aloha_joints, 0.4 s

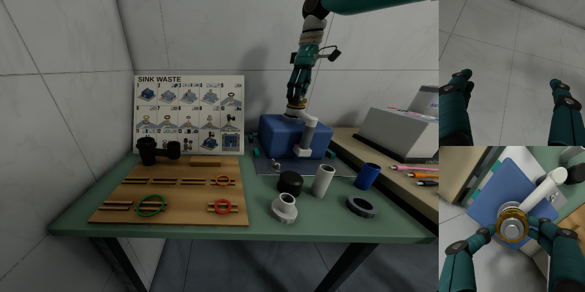R joints 74 80 -53 69 89 -92 -102, 522 -516 189, -2 -2 -100, -31 95 -1, 50, tips 0 -35 145, 12 33 146, -12 33 146. L joints 165 -17 43 58 98 104 -166, 356 34 901, 91 40 -9, 0 -22 -97, 126, tips 0 75 145, 12 -74 147, -12 -74 147. Torso joints 447. Base. Head -27 29. Camera 186 -42 280, 78 -40 -48, -46 -89 0
[2.874, -0.297, 0.752, 1.016, 1.713, 1.807, -2.897, 1.00, 0.000, 0.075, 0.145, 0.012, -0.074, 0.147, -0.012, -0.074, 0.147, 1.294, 1.405, -0.921, 1.200, 1.561, -1.610, -1.782, 0.40, 0.000, -0.035, 0.145, 0.012, 0.033, 0.146, -0.012, 0.033, 0.146, 0.447, 0.000, 0.000, 0.000, -0.474, 0.498]

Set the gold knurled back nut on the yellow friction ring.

[2.874, -0.296, 0.752, 1.014, 1.714, 1.806, -2.896, 1.00, 0.000, 0.075, 0.145, 0.012, -0.074, 0.147, -0.012, -0.074, 0.147, 1.304, 1.402, -0.936, 1.199, 1.565, -1.603, -0.863, 0.28, 0.000, -0.021, 0.143, 0.012, 0.021, 0.144, -0.012, 0.022, 0.145, 0.446, 0.000, 0.000, 0.000, -0.474, 0.498]
